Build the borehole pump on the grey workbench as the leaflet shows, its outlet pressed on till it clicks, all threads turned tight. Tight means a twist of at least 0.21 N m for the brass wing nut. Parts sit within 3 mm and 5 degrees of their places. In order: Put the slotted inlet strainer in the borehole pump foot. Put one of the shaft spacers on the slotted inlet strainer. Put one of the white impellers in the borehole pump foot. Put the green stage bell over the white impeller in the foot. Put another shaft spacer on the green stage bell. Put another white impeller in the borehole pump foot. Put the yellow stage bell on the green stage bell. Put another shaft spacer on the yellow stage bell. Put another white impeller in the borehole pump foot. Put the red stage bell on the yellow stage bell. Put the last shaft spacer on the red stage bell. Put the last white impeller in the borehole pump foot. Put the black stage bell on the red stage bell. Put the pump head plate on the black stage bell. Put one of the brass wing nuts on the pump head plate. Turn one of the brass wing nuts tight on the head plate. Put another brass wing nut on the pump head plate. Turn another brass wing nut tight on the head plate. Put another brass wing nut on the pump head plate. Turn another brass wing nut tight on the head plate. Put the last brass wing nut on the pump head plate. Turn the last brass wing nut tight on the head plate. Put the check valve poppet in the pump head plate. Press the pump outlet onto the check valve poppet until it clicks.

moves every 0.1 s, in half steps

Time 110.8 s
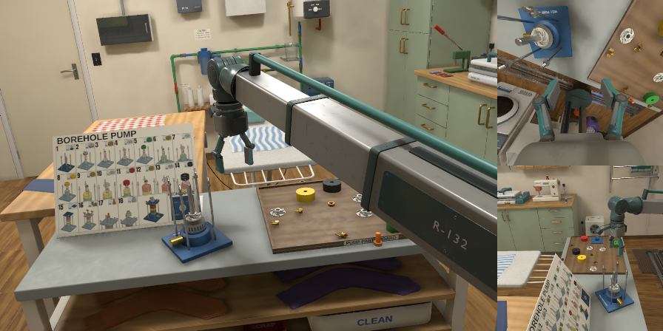C520 R488589502499600500585500553071e497536480

R635540498
R633544498
R633544498
R635546500
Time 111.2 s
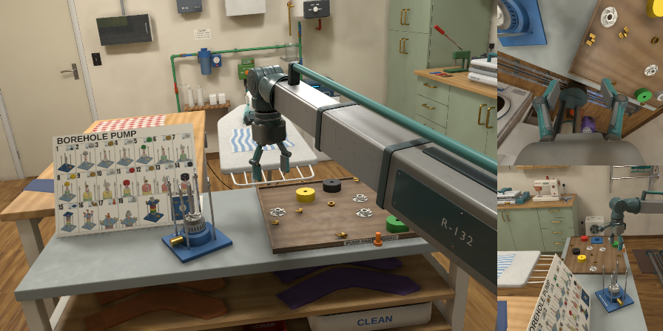C520 R510597501499600500585500553071e517543478

R635546500
R633546498
R633544498
R633544498
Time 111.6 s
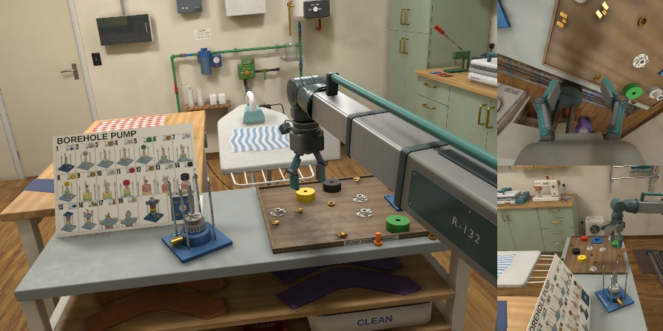C520 R533604501499600500585500553071e537549477

R633546498
R633546498
R633546498
R633546498
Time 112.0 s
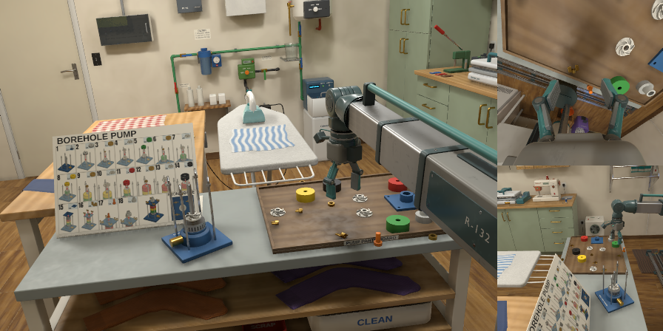C520 R555612500499600500585500553071e557556476

R635546498
R633544499
R627542498
R615538498
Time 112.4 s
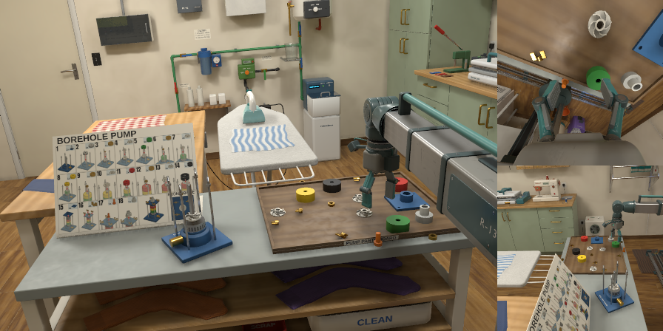C520 R577619500499600500585501553071e576563475

R588528498
R562520499
R533512499
hold
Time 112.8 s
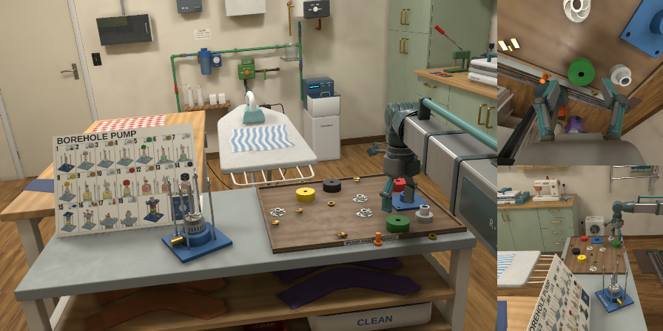C520 R587623500500600500585500553071e587566475

hold
hold
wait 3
R500508502
R500518502
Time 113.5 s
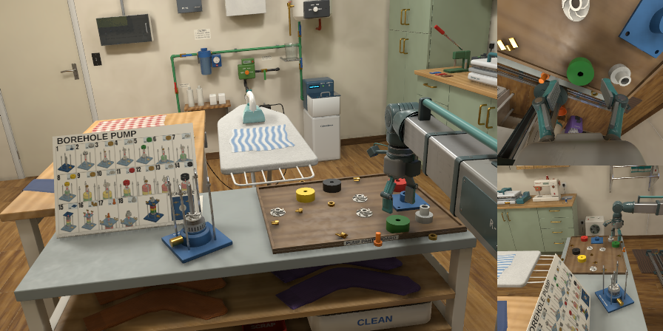C520 R587623500500600500585500553071e587567475

R500530502
R500540502
R500544500
R500544500
